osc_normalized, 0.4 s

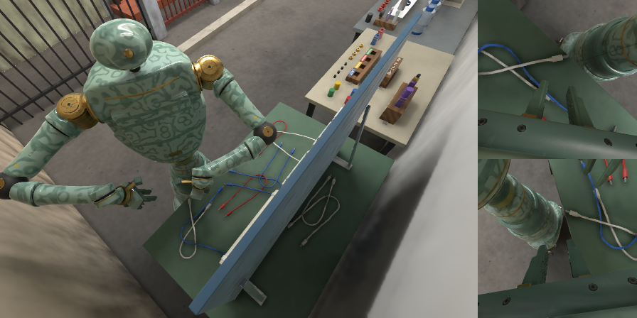R 291 -148 993, -20 44 -88, 90 43 1, 30. L 325 29 925, -17 -28 -94, -86 51 0, 30. Base. Camera 766 123 1859, -49 13 -86, 35 93 -6

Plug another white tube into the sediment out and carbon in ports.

[-0.013, -0.003, -0.007, 0.031, 0.017, 0.147, 0.46, -0.002, -0.134, -0.111, -0.073, 0.082, -0.638, 0.46, 0.000, 0.000, 0.000]
